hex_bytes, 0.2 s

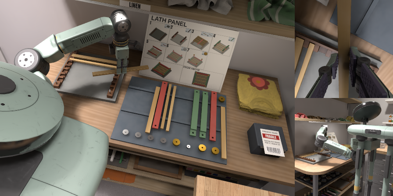R -58 773 796, 0 100 0, 26 0 -96, 19. Base. Camera 1682, 6 77 63, 100 -8 0

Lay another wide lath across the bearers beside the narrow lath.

63667C80A7FE8059D7EC9800800800
